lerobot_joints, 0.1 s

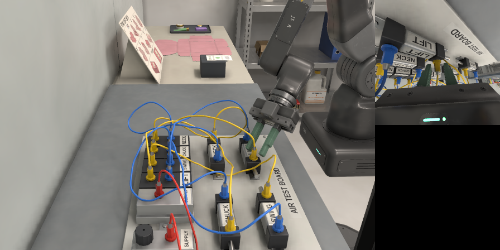R joints -6 32 127 120 32 -155, 382 169 72, 49 51 -70, -72 69 0, 27. Torso joints 454. Base. Camera 571 898 524, -2 -88 -47, -100 2 0
{"j1.pos": -6.0, "j2.pos": 32.5, "j3.pos": 127.0, "j4.pos": 120.0, "j5.pos": 31.8, "j6.pos": -154.7, "grip.pos": 25, "t1.pos": 454.1, "forward.pos": 0.0, "left.pos": 0.0, "turn_left.pos": 0.0}

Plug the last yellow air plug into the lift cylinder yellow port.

{"j1.pos": -4.1, "j2.pos": 28.8, "j3.pos": 128.7, "j4.pos": 116.2, "j5.pos": 32.7, "j6.pos": -152.4, "grip.pos": 25, "t1.pos": 454.2, "forward.pos": -0.1, "left.pos": -0.1, "turn_left.pos": 0.0}
